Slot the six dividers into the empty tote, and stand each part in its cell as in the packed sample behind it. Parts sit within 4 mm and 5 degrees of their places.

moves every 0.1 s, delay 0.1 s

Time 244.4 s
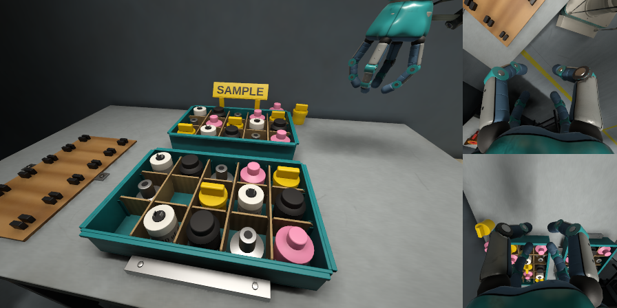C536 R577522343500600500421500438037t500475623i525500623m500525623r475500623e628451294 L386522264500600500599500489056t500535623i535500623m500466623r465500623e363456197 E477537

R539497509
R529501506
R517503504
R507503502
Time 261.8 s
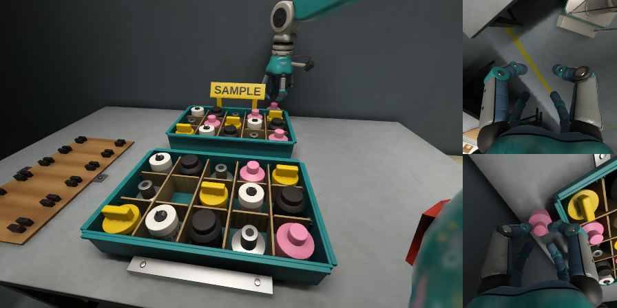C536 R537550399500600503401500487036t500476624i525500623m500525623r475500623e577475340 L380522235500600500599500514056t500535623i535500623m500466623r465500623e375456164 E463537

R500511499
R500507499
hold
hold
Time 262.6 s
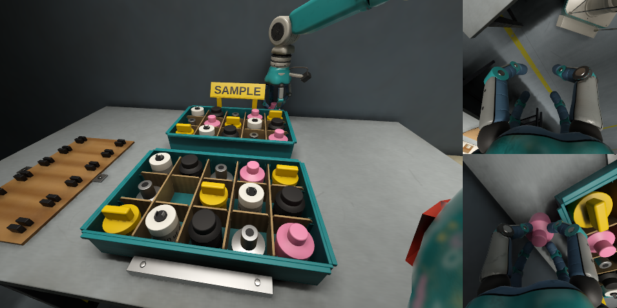C536 R537555399500600504401501487034t500476624i524500623m500524623r476500623e576477340 L380522235500600500599500514056t500535623i535500623m500466623r465500623e375456164 E463537

Rt500506500i495500500m500495500r506500500
Rt500506500i495500500m500495500r506500500
Rt500506500i495500500m500495500r506500500
Rt500506500i494500500m500495500r506500500
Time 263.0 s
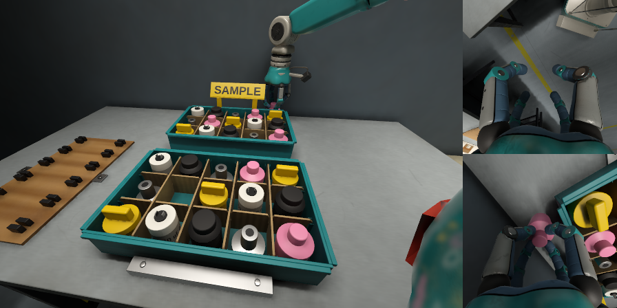C536 R537555399500600504401501487022t500483624i518500623m500518623r482500624e576477340 L380522235500600500599500514056t500535623i535500623m500466623r465500623e375456164 E463537

Rt500501499i494500499m500500499r501500499
Rt500506497i494500497m500493497r508500496
Rt500511494i487500493m500485493r515500492
Rt500516492i481500489m500479489r522500488
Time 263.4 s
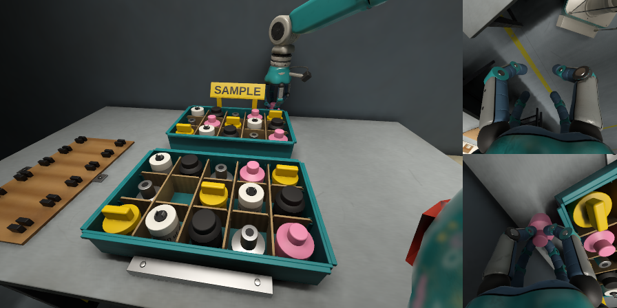C536 R537554399500600504401501487020t500485624i517500624m500518623r483500624e576477340 L380522235500600500599500514056t500535623i535500623m500466623r465500623e375456164 E463537

R501498500t500516492i480500489m500479489r522500488
R501488500
R500475500t500515492r521500488
R500457500
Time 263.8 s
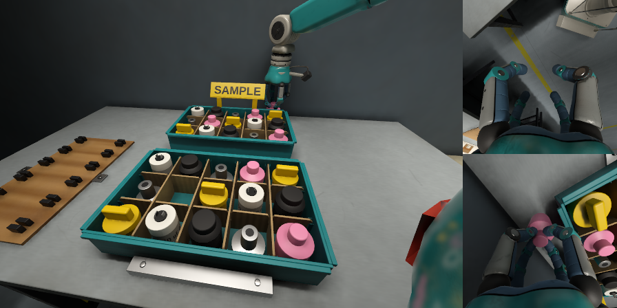C536 R538551399500600504401501487018t500486624i516500623m500517623r484500623e577475340 L380522235500600500599500514056t500535623i535500623m500466623r465500623e375456164 E463537

R500443499e508470499 Le500501500
R500435499
R498435496
R488448481500498500500
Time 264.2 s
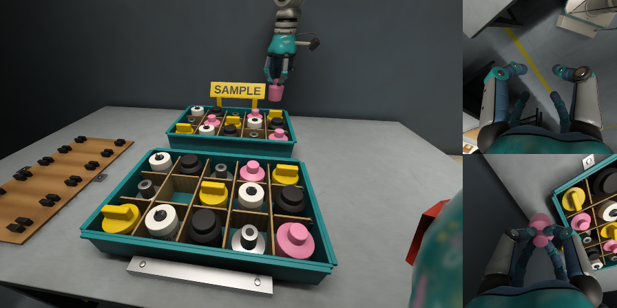C536 R537527398500600504401501487018t500486624i516500623m500517623r484500623e581462339 L380522235500600500599500514056t500535623i535500623m500466623r465500623e375456164 E463537

R477465464500496500500
R470483451500494500500
R466497445499492500500e505491497
R464506443499490500500e498495500
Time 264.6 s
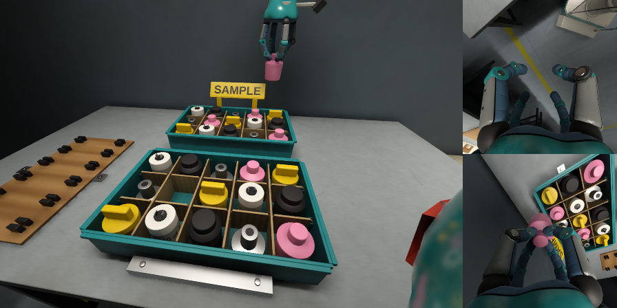C536 R527515382500600504402501480018t500486624i516500623m500517623r484500623e585456337 L380522235500600500599500514056t500535623i535500623m500466623r465500623e375456164 E463537

R464509443500490500500e493499502
R465510442500490500500e488502504
R465510443499490501500e481504506
R465509444499491501500e475505507
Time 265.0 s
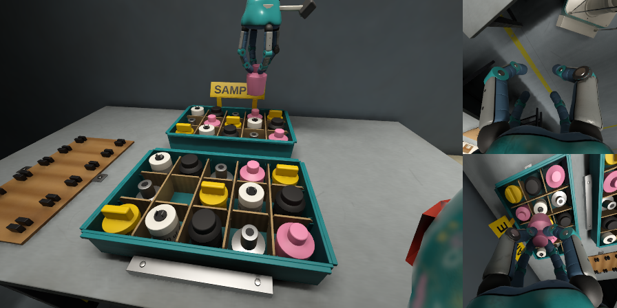C536 R512520357500600504406501466018t500486624i516500623m500517623r484500623e580456338 L380522235500600500599500514056t500535623i535500623m500466623r465500623e375456164 E463537

R464510443499491500500e469504507
R464510443500490500500
R465510443500490500500
R466509443500490501500
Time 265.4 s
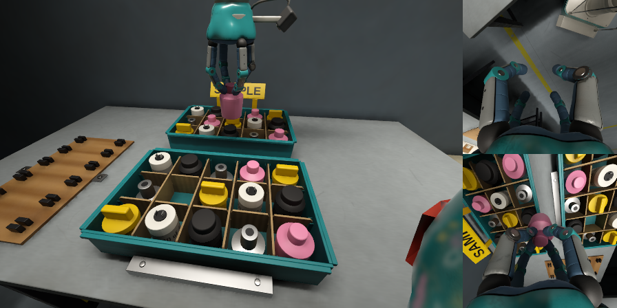C536 R496524333499600504412501453018t500486624i516500623m500517623r484500623e564458341 L380522235500600500599500514056t500535623i535500623m500466623r465500623e375456164 E463537

R466511444500491501500
R468512449500492500500
R473512456499493500500
R480511466
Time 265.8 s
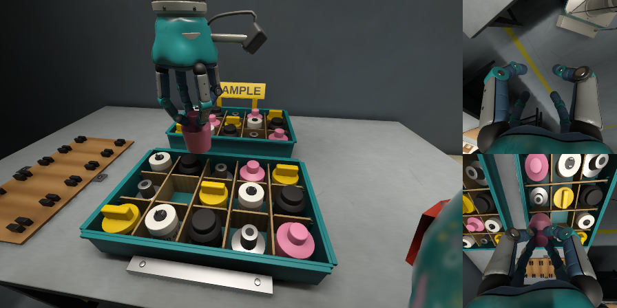C536 R482530310499600504419501442018t500486624i516500623m500517623r484500623e544464340 L380522235500600500599500514056t500535623i535500623m500466623r465500623e375456164 E463537

R486511476500498501500e475508494
R492508486e485504496
R497505494
R500502499
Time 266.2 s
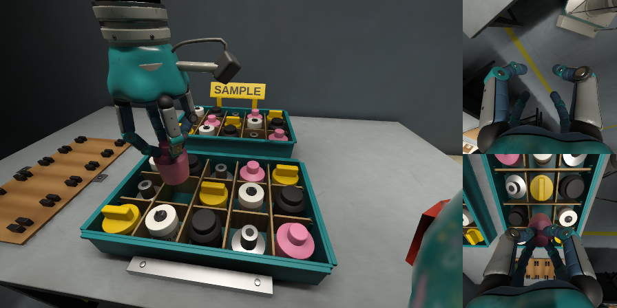C536 R477535301498600504420501439018t500486624i516500623m500517623r484500623e537466338 L380522235500600500599500514056t500535623i535500623m500466623r465500623e375456164 E463537

hold
hold
hold
hold
R502511499499500499500
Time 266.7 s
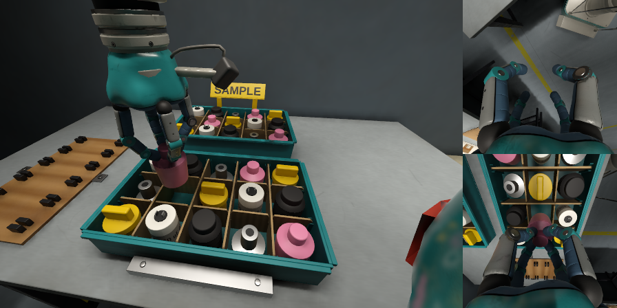C536 R477535301498600503420501440018t500486624i516500623m500517623r484500623e537466338 L380522235500600500599500514056t500535623i535500623m500466623r465500623e375456164 E463537

R503524499m499479488
R502532499m499479488
R501533499m499479488
R501527499m499479488
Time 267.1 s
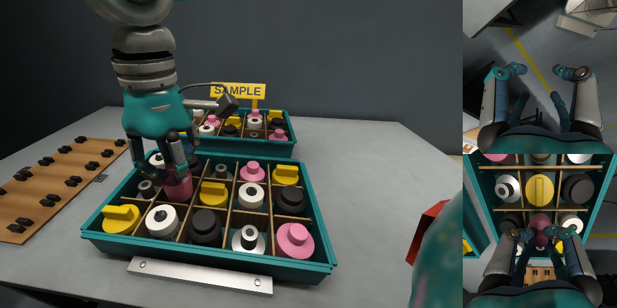C536 R477548301499600502420501440018t500486624i516500623m500517623r484500623e536475337 L380522235500600500599500514056t500535623i535500623m500466623r465500623e375456164 E463537

R501516499m499479488
R501506500m499479488
R500501500m499479488
Rm499479488
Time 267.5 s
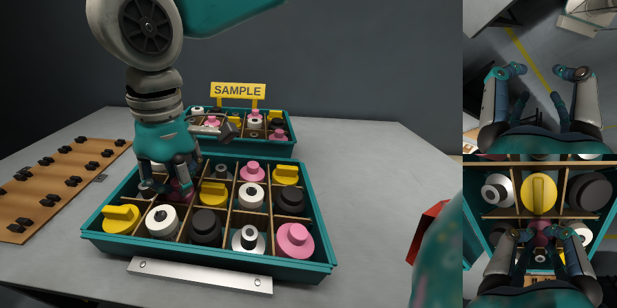C536 R477553301499600503420501440018t500486624i516500623m500517623r484500623e536478337 L380522235500600500599500514056t500535623i535500623m500466623r465500623e375456164 E463537

Rm499479488
Rm499479488
Ri481501489m499479488
Ri481501489m499479488
Ri481501489m499479488
Rt500511494i485501493m499484492r516501492
Rt500504498i495500498m500494498r506500498
R500500499t500499500i501500500m500501500r499500500
Rt500498500i502500500m500502500r498500500
Rt500497500i503500500m500503500r497500500
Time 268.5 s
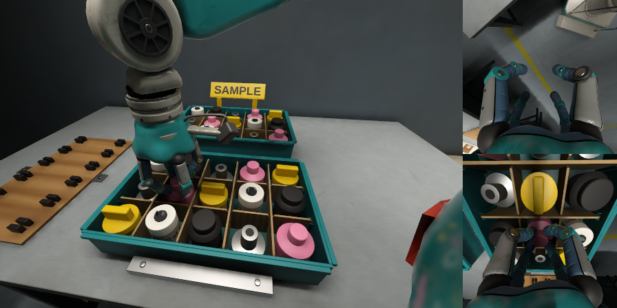C536 R477553301499600503420501440021t500484624i517500623m500518624r483500624e535478337 L380522235500600500599500514056t500535623i535500623m500466623r465500623e375456164 E463537

Rt500496499i504500499m500504499r496500499
R501499500t500495499i504500499m500504499r496500499
Ri502500500m500502500
Rt500498500r499500500
